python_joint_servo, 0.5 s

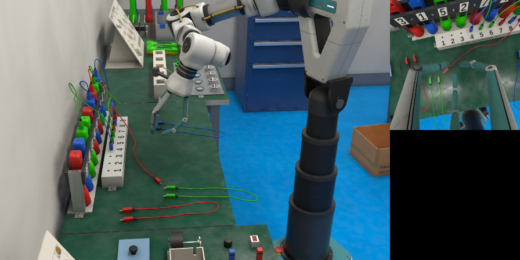R joints 63 44 -85 131 43 -102 -123, 517 -168 162, 37 -21 -91, -86 -45 -24, 30, tips 0 -22 200, 18 10 199, -18 11 199. Torso joints 448. Base. Camera 1041 1111 863, -41 -79 -45, -89 46 0
arm.servo_j([1.098, 0.776, -1.482, 2.282, 0.745, -1.779, -2.150])
arm.gripper.move(0.030)
arm.move_thumb(0.000, -0.022, 0.200)
arm.move_index(0.018, 0.010, 0.199)
arm.move_middle(-0.018, 0.011, 0.199)
torso.move(0.448)
base.move(0.000, 0.000, 0.000)

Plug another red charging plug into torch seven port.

arm.servo_j([1.040, 0.639, -1.339, 1.863, 1.125, -1.594, -2.230])
arm.move_index(0.018, 0.010, 0.200)
